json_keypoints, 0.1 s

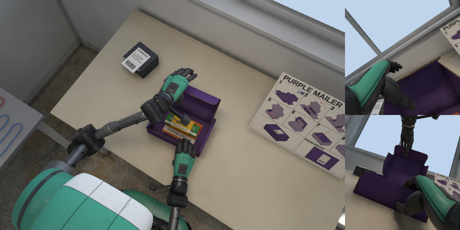R 439 -31 44, 71 40 -57, 63 -1 78, 30, tips 15 25 124, 20 69 125, 4 70 125, -12 70 122, -27 72 109. L 595 16 242, 42 -12 -90, -90 1 -43, 96, tips 15 13 123, 21 -105 124, 4 -106 125, -12 -107 122, -28 -105 102. Base. Camera 161 -154 1197, 31 17 -93, 45 -89 -1
{"right": {"points": [353.5, -78.9, 112.7, 423.4, -30.4, 24.5, 454.7, -30.9, 63.1], "thumb": [15.1, 24.9, 123.9], "index": [20.4, 69.4, 125.4], "middle": [4.1, 69.7, 125.2], "ring": [-12.0, 69.8, 121.8], "little": [-27.2, 71.9, 109.1]}, "left": {"points": [544.4, 30.7, 349.9, 542.8, 16.2, 217.5, 647.6, 15.5, 267.1], "thumb": [14.8, 12.6, 122.6], "index": [21.2, -105.5, 124.1], "middle": [4.0, -106.4, 125.1], "ring": [-12.3, -107.2, 121.8], "little": [-28.0, -104.8, 102.0]}, "base": [0.0, 0.0, 0.000]}

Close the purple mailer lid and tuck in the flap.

{"right": {"points": [353.7, -79.1, 110.5, 423.4, -29.9, 22.5, 454.8, -30.7, 61.0], "thumb": [15.1, 24.9, 124.1], "index": [21.4, 68.4, 125.4], "middle": [4.1, 69.2, 125.2], "little": [-27.8, 69.5, 109.4]}, "left": {"points": [554.1, 30.3, 352.0, 541.0, 16.2, 220.2, 649.8, 15.5, 260.5], "thumb": [14.9, 12.6, 122.6], "index": [21.2, -105.6, 124.1], "middle": [4.0, -106.0, 125.0], "ring": [-12.2, -106.7, 121.8], "little": [-27.9, -104.5, 102.3]}}
